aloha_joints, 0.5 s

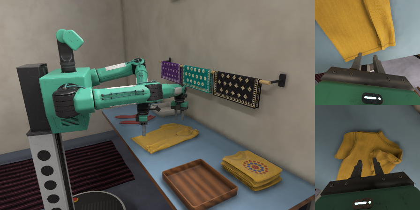R joints 91 -7 -105 47 -79 79 -4, 707 95 94, 0 1 -100, 83 -56 0, 33. L joints 101 9 -113 110 94 -67 88, 435 -46 88, -1 0 -100, -17 -99 1, 35. Torso joints 613. Base. Camera 278 -1190 637, 20 93 -31, 98 -22 -3
[1.766, 0.158, -1.965, 1.925, 1.641, -1.162, 1.544, 0.32, 1.581, -0.118, -1.839, 0.819, -1.375, 1.371, -0.064, 0.30, 0.613, 0.000, 0.000, 0.000]

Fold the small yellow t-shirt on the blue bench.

[1.779, 0.277, -1.975, 2.056, 1.601, -1.168, 1.207, 0.32, 1.591, -0.132, -1.826, 0.898, -1.390, 1.374, -0.248, 0.30, 0.613, 0.000, 0.000, 0.000]
